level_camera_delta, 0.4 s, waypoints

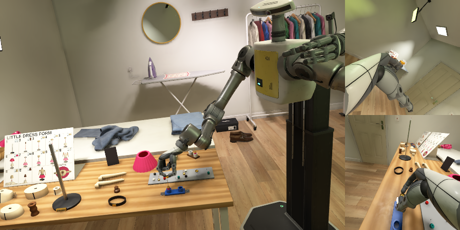R -110 651 1124, -13 89 -44, -97 -3 23, 2, tips 17 37 122, 19 64 124, 7 47 74, -11 45 66. L 326 101 762, -99 11 -1, 0 9 100, 104, tips 9 10 133, 25 -112 135, 6 -113 135, -11 -113 131. Base. Camera 1481, -4 30 95, 99 13 0

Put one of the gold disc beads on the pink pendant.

R499505493499500501498t500504499i500497499m500500500r500500500 L500500500 B500500500
